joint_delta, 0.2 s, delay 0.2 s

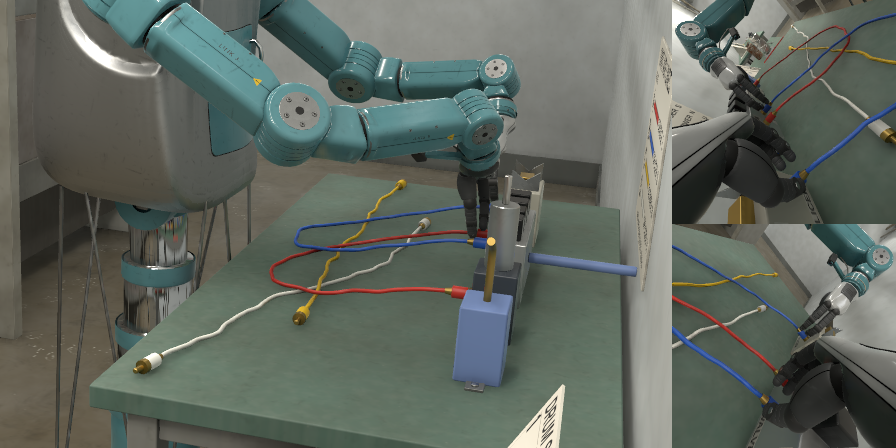R joints 56 3 -49 58 67 -69 -59, 530 34 84, 11 3 -99, -2 100 3, 23, tips 17 27 124, 23 66 126, 4 65 125. L joints 44 31 -25 68 76 -85 -82, 528 254 83, 13 -3 -99, -3 100 -3, 23, tips 17 -28 124, 24 -66 126, 5 -66 125. Torso joints 399. Base. Camera 703 -1625 567, -23 93 -29, 97 25 6

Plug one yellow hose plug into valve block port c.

R500502500507500496506504t499499500i499502500m500501500 L498502502508502497505504t498503500i497499500m499498500 B500500500
